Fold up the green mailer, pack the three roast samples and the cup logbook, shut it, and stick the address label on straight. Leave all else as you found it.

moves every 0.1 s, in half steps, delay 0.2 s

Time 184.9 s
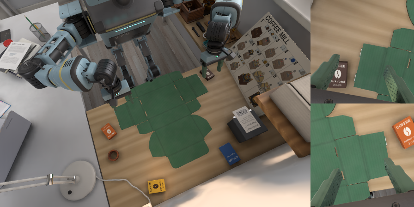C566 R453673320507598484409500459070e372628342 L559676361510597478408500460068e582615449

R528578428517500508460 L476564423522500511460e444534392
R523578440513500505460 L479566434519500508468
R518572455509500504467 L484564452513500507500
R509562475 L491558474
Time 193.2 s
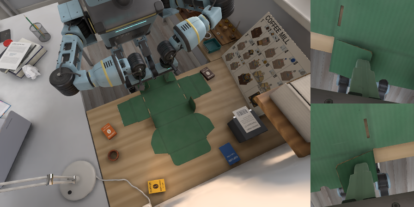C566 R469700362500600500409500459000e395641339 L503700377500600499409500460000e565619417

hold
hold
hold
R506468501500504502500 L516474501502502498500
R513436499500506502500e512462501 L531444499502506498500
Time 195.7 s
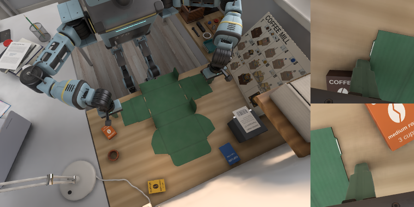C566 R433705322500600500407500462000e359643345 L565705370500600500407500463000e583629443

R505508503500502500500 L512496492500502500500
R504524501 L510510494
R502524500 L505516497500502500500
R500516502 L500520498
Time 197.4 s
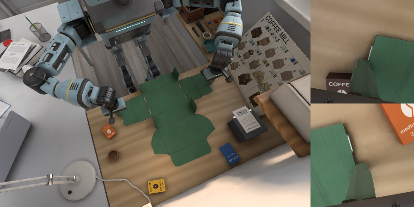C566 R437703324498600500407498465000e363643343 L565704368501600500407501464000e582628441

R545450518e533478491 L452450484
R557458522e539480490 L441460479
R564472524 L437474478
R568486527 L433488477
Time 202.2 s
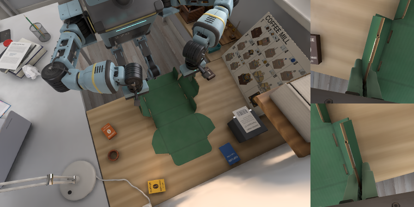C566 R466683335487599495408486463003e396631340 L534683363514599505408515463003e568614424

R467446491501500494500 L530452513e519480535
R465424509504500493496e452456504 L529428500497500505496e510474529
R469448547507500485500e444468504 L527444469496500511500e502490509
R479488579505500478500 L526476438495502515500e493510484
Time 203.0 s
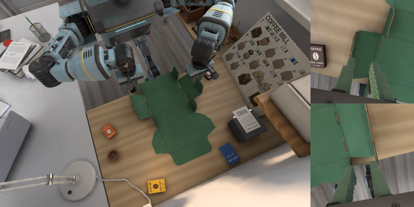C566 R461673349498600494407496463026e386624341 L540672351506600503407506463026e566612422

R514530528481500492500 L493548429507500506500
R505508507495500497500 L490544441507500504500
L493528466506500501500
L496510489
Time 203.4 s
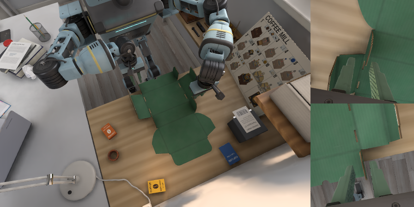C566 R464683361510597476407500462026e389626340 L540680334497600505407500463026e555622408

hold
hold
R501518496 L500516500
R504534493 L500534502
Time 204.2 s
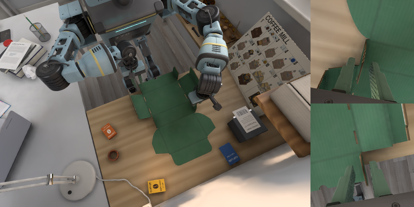C566 R465688359510597476407500463026e390629340 L539689330497600508407500463026e550628403

hold
R500500500502500502500 L504500501496500499500
R503498495513500507500 L499496506485500493500e531474527
R508498490526500512500 L496490511474500486500
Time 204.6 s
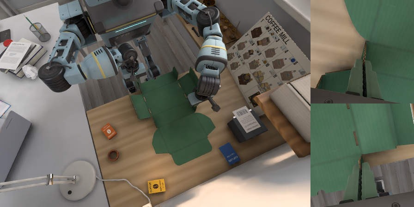C566 R465691359510597476407500463002e390631339 L539692330496600508407500463002e550630403

R509500486534502513500 L492488517466500485500
R508504483535502516500 L491492523461500483500
R508508481537502516500 L490494527457500482500
R508512481539502517500 L489500530453500482500e541466558
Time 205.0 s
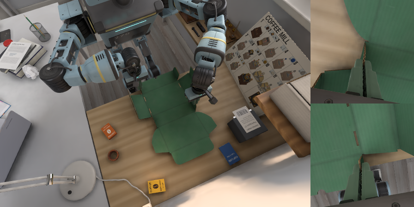C566 R467691357503600492407500462002e391633339 L538690332504599491407501463002e559623410

R509516479539502517500 L487508534449500479500e530470549
R509522475528502512500 L481516539462502486500e521484535
R512526472513502507500 L480522545e520512521
R514530464496502499500 L480530547519502508500e518528510
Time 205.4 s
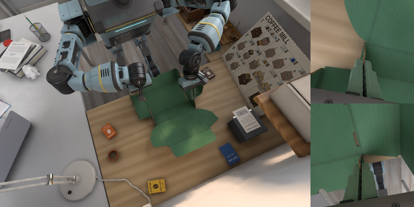C566 R468691353491597522407500462002e396637339 L536688338519587454407500462002e568615423

R514534462483502494500 L478536546537502516500e507524497
R513536466475502491500 L480542545549500521500
R513534470473504490519 L481548543556500524500
R507522479479504491500e486494499 L484550535556502524500
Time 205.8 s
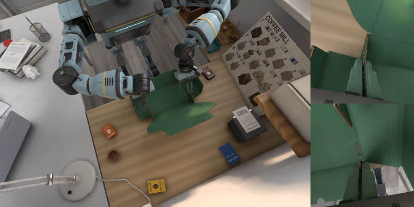C566 R470693347490596526408500462003e399639339 L532689347518587455407500463003e572617426

R500502492487502495524e488486499 L488546526549502521500
R496466501489492496500e485470501 L493540515517500508500
R496444507483480492500 L498532508475500491500
R497438512482462490500 L501524504464500488500
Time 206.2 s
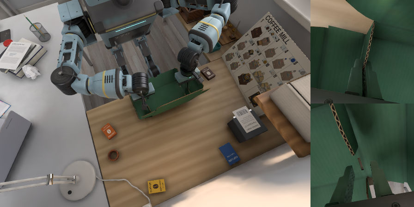C566 R472696344495599514407500463031e397638339 L529694354506599487407501463003e569620422

R496448518485444493500 L500512500
R493464521491426494500 L498504498498500500500
R491482525497408497500
R490492528500398500500e492496500
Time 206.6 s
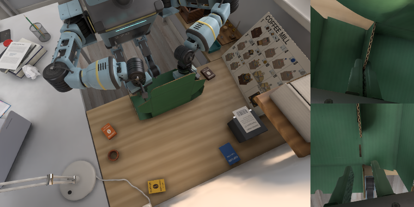C566 R471684346499600502421500439031e394631339 L529698355511595471407499463002e572620425

R489494530500394502500
R489494530500392500500
R488498528500392500500
R492498519500422500500
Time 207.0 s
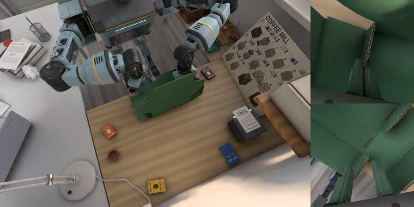C566 R469681352500600500482500402031e392630339 L529698355511595471407500463002e572620425

R496500509500464502500
hold
R500500500
hold
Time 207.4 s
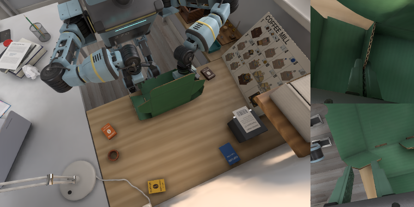C566 R467681357500600500537500407031e392633339 L529698355512595471407500463002e572620425

R500506498500500500500
R498518498500498500500
R497526497502496500500e492506498
R497528497500496500500e492506498
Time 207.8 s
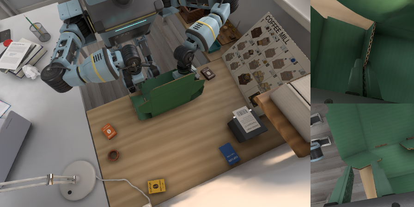C566 R467682357500600500538500407031e392633339 L529698355512595471407500463002e572620425

R499518494
R504504489
R511500476500500500500
R518498463
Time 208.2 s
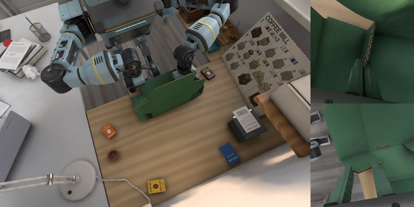C566 R466685356500600500540500408031e391634339 L529698355512595471407500463002e572620425

R522502454
R523508450
R523516450
R523522450
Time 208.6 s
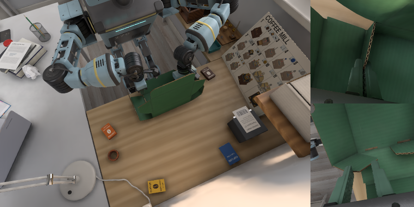C566 R470684348500600500540501408031e393634339 L529698355512595471407500463002e572620425

R519524457
R515524466
R511526476
R508532483
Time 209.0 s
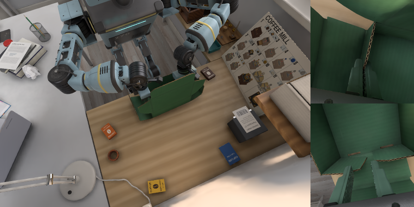C566 R474686339499600501540501408031e397636339 L529698355512595471407500463002e572620425

R506530491
hold
hold
L500502498500500502514
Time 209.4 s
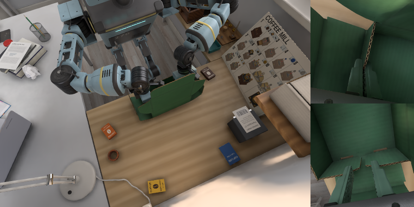C566 R476689336500600500540500408031e399637339 L529698355512595471407500463002e572620425

L500494498
L500478498
L500442500498502508500e507474524
L503412503498502518500e517472543
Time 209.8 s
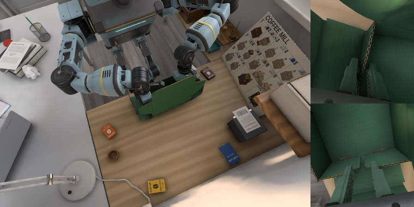C566 R476689336500600500540500408029e399638339 L529697355511595471407500463016e572620425

L518402510498504528500e533484566
Re498502500 L535414520498506536540e544504581
L554432532498506549540
L571448542498506557536
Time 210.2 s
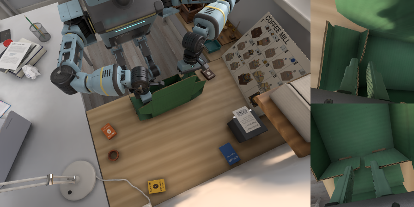C566 R476689336500600499540499408029e399638339 L531679357496595470408485465017e576616434

L577474543498506557500
L568500537497508551500
R498520502502500500500 L555534530497506542500
L544564524499504535500e511546535
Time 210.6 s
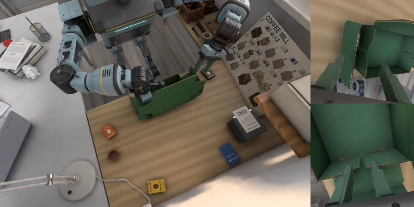C566 R476689336500600499540499408029e398637339 L546670366457585470420449469060e587625455

L537582520500504529500
L530584515499504522500
L518556510499502514500
L505520503
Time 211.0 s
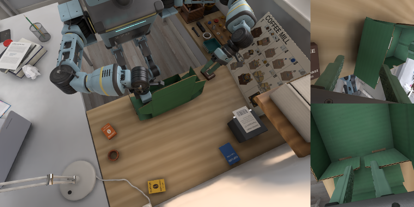C566 R476689336501600499540499408029e398637339 L555683371436571471434430472060e589636464

L500502498
hold
L497502497
L476508489500500498500
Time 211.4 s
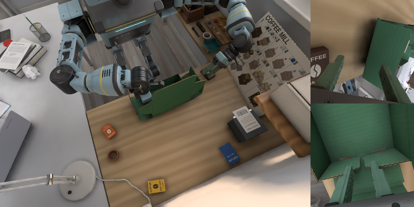C566 R476689336501600499540499408029e398637339 L556688372433568471437427473060e590640465

L453514480503500497500
L444516476503500497500
L444516476501498496500e496494471
L444516476501498496500e495488468
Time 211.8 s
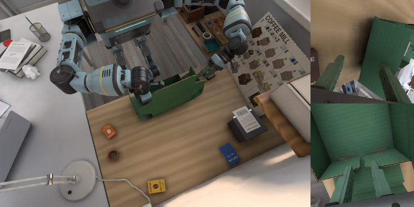C566 R476689336501600499540499408029e398637339 L549690369434570471436428472060e589641462

L446512476504500493497
L452500477511500480500
L459486481515500466492
L459478481516500465500
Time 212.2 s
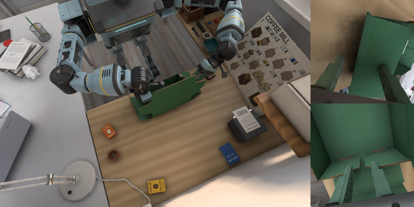C566 R476689336501600499540499408029e398637339 L538693365438574472432433470057e588639455

L457480481515500470500
L452484477511500480500
L450490477507500487500e470464449
L466496485e480480467
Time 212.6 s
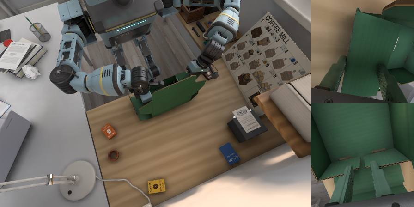C566 R476689336501600499540499408029e398637339 L529688361458589481419454464052e583629443

L489500494500500498500
hold
hold
hold
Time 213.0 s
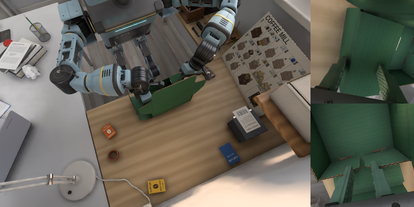C566 R476689336501600499540499408029e398637339 L523687358462591483417458463052e579624435

hold
hold
L498502498
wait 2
L500502498
hold
L498508491495500493503
L494522480485498476500
L495534474475496462500
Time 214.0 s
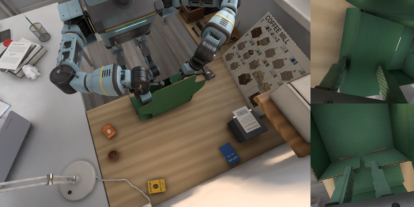C566 R476689336501600499540499408029e398637339 L523687358462591483417458464052e579624435

L505540475470494457500
L517540477471492455489
L523534480471488453500e482496471
L522524484476488458481
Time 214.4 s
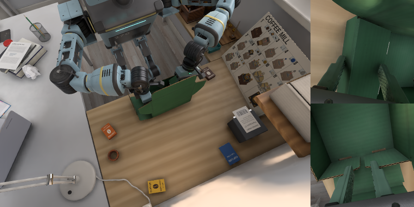C566 R476689336501600499540499408029e398637339 L523693354485593467409474467055e576619432

L521520488485486466500
L518514494492490478490
L519516498498494489490
L516516499498498498490
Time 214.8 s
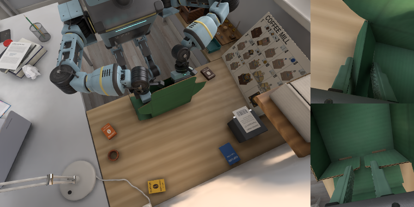C566 R476689336501600499540499408029e398637339 L527698351516586452408496462030e571618425

L515514499500498500490
L511518498502498500491
L509528498
L507542495
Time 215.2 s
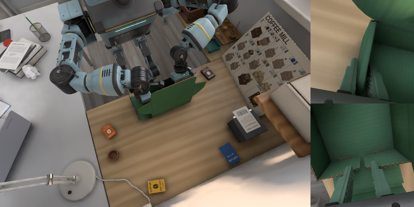C566 R476689336501600499540499408029e398637339 L529699352521584450408499461015e571619424

L505550497
L505550497502500500497
L503546497502502500497
hold
